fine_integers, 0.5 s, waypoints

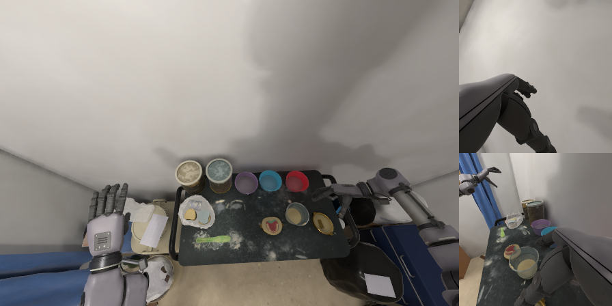R 307 -460 163, -45 51 -73, 73 68 2, 96, tips 15 -12 123, 26 106 124, 5 106 125, -11 40 66, -27 38 60. L 405 291 365, 86 16 -49, -51 20 -84, 96, tips 15 12 123, 26 -105 124, 5 -106 125, -16 -106 122, -40 -102 103. Base. Head -10 58. Camera 228 -12 852, 52 -9 -85, -17 -99 0
30686,-45956,16278,-9671,-22295,-4005,9600,1544,-1187,12315,2594,10559,12438,500,10606,12496,-1133,4020,6558,-2708,3778,5969,40540,29090,36483,-14325,16000,-6603,9600,1502,1197,12309,2592,-10543,12443,500,-10620,12530,-1612,-10633,12168,-3972,-10203,10318,0,0,0,-1729,10122

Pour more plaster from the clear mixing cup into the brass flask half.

32220,-45309,14143,-12262,-19030,-6564,9600,1548,-1195,12340,2540,10542,12507,500,10621,12494,-1138,3965,6581,-2733,3766,5902,40527,29092,36478,-14325,16001,-6601,9600,1500,1194,12310,2592,-10540,12445,500,-10616,12531,-1612,-10633,12168,-3972,-10201,10319,-1,0,0,-1713,10126
